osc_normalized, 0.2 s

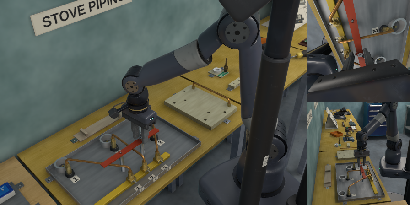R 318 298 97, 0 1 -100, 93 37 0, 30. Base. Camera -467 599 842, 74 -34 -59, -45 -89 -5

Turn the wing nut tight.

[0.008, -0.030, 0.127, 0.000, 0.000, 0.000, -0.27, 0.000, 0.000, 0.000]
